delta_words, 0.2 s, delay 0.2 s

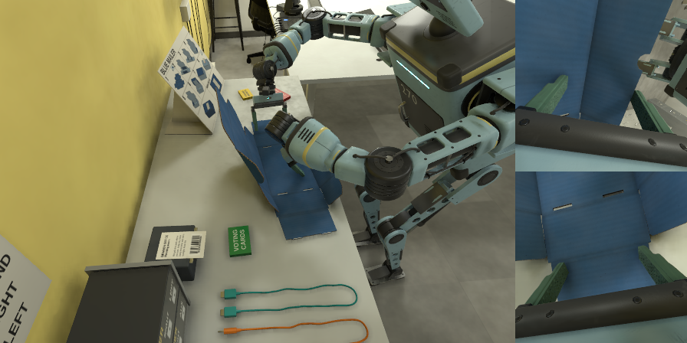R 32 709 969, 10 85 -51, -98 0 -19, 106. L 167 683 718, 56 82 12, 81 -57 14, 95. Base. Camera 1527, -2 70 71, 100 3 0

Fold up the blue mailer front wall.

R right 1 down 25 away 2 tipaway 1 L left 5 down 12 ccw 1 tipright 1 close 4 B500500500
